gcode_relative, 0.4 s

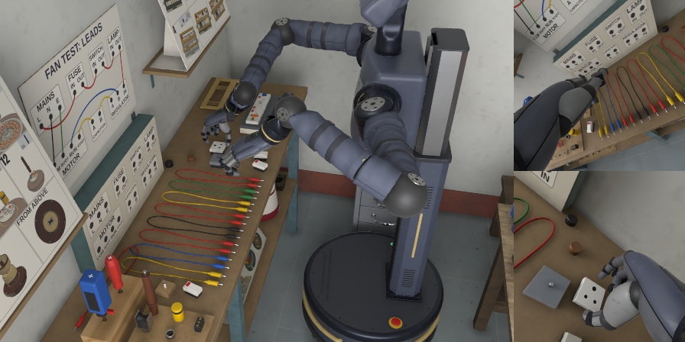R 578 -35 840, 0 0 -100, 100 -9 0, 38, tips 15 11 124, 15 83 125, 7 43 74, -10 40 66, -22 39 59. L 380 390 1069, 0 0 -100, -100 0 0, 0, tips 64 -96 80, 23 -80 105, 5 -84 111, -13 -78 106, -31 -69 91. Base. Camera 155 1460 1947, 15 -77 -63, -99 -16 -3

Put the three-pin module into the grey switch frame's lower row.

T1 G91 G1 X0.3 Y0.0 Z-16.6 A0.0 B0.0 C0.0 S20.1
T1 M100 (thumb) -0.2 10.9 0.0
T1 M100 (index) -0.3 -13.3 -0.4
